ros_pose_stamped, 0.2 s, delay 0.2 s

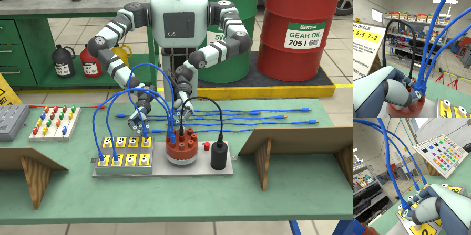R 702 -137 108, 84 49 -22, 50 -86 -2, 4, tips 13 27 105, 13 50 106, 5 38 53, -9 36 47. L 705 -29 159, 60 -60 -53, -71 -71 0, 2, tips 14 -30 104, 13 -51 105, 6 -38 53, -9 -36 47. Base. Camera 1554 -1 856, -78 -1 -63, 0 100 -2
right_pose: {position: {x: 0.7022, y: -0.1368, z: 0.1084}, orientation: {x: -0.756, y: -0.198, z: -0.601, w: 0.168}}
right_gripper: {position: 0.0039}
right_thumb: {thumb_x: 0.0128, thumb_y: 0.0272, thumb_z: 0.1049}
right_index: {index_x: 0.0133, index_y: 0.0496, index_z: 0.1058}
right_middle: {middle_x: 0.0053, middle_y: 0.0379, middle_z: 0.0527}
right_ring: {ring_x: -0.0087, ring_y: 0.0362, ring_z: 0.0469}
left_pose: {position: {x: 0.7050, y: -0.0286, z: 0.1594}, orientation: {x: 0.808, y: -0.332, z: 0.449, w: 0.187}}
left_gripper: {position: 0.0021}
left_thumb: {thumb_x: 0.0140, thumb_y: -0.0297, thumb_z: 0.1041}
left_index: {index_x: 0.0133, index_y: -0.0509, index_z: 0.1047}
left_middle: {middle_x: 0.0057, middle_y: -0.0378, middle_z: 0.0525}
left_ring: {ring_x: -0.0085, ring_y: -0.0364, ring_z: 0.0472}
base: {forward: 0.0000, left: 0.0000, turn_left: 0.000}

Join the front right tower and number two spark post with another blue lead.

right_pose: {position: {x: 0.7012, y: -0.1370, z: 0.1063}, orientation: {x: -0.756, y: -0.198, z: -0.601, w: 0.168}}
right_gripper: {position: 0.0000}
right_thumb: {thumb_x: 0.0141, thumb_y: 0.0392, thumb_z: 0.1016}
right_index: {index_x: 0.0151, index_y: 0.0383, index_z: 0.1017}
right_middle: {middle_x: 0.0052, middle_y: 0.0374, middle_z: 0.0531}
left_pose: {position: {x: 0.7042, y: -0.0289, z: 0.1575}, orientation: {x: 0.808, y: -0.332, z: 0.449, w: 0.188}}
left_gripper: {position: 0.0004}
left_thumb: {thumb_x: 0.0155, thumb_y: -0.0506, thumb_z: 0.0951}
left_index: {index_x: 0.0168, index_y: -0.0310, index_z: 0.0954}
left_middle: {middle_x: 0.0057, middle_y: -0.0373, middle_z: 0.0529}
left_ring: {ring_x: -0.0085, ring_y: -0.0365, ring_z: 0.0472}
base: {forward: -0.0001, left: 0.0000, turn_left: 0.000}
